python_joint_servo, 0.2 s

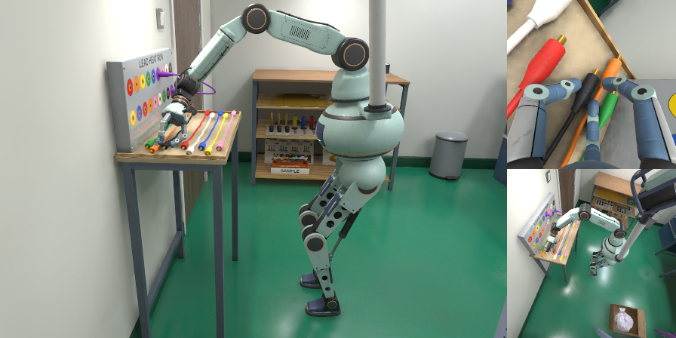R joints -6 59 73 -110 -47 117, 632 245 842, 19 72 -67, 92 11 37, 33, tips 0 -25 146, 22 13 147, -19 14 145. Torso joints 284. Base. Camera 273 1530 1245, 4 -93 -36, -100 -4 1
arm.servo_j([-0.107, 1.026, 1.272, -1.925, -0.814, 2.046])
arm.gripper.move(0.033)
arm.move_thumb(0.000, -0.025, 0.146)
arm.move_index(0.022, 0.013, 0.147)
arm.move_middle(-0.019, 0.014, 0.145)
torso.move(0.284)
base.move(0.000, 0.000, 0.000)

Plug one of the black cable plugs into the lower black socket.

arm.servo_j([-0.108, 1.037, 1.262, -1.929, -0.816, 2.050])
arm.gripper.move(0.036)
arm.move_thumb(0.000, -0.026, 0.147)
arm.move_middle(-0.024, 0.013, 0.147)
